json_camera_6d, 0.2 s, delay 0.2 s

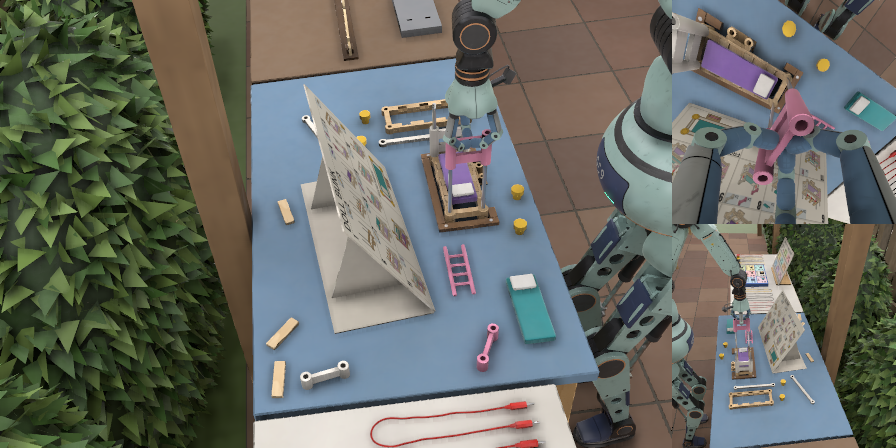R 251 -148 1459, 9 73 68, 7 68 -73, 5, tips 0 -14 132, 7 6 131, -5 6 131. Base. Camera 1164, -10 -70 -71
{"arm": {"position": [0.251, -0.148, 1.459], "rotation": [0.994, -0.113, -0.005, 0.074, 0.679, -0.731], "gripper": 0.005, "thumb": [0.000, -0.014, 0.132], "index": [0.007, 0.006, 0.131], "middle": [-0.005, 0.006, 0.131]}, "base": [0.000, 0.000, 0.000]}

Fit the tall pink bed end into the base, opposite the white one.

{"arm": {"position": [0.255, -0.119, 1.488], "rotation": [0.994, -0.113, -0.005, 0.074, 0.679, -0.730], "gripper": 0.000, "thumb": [0.000, -0.004, 0.126], "index": [-0.002, -0.001, 0.123], "middle": [0.005, -0.003, 0.121]}, "base": [0.000, 0.000, 0.000]}
